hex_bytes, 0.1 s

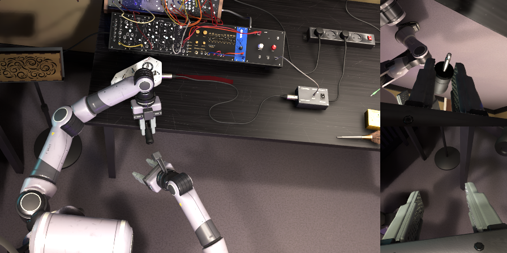R 30 1544 541, -53 71 47, 66 0 75, 56. L 38 1525 681, 11 90 -43, 97 -1 23, 24. Camera 2347, 11 90 41, 99 -12 0

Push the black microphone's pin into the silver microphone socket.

84180E8406F08BE8DE6777DA78F8188587F88B0FF2
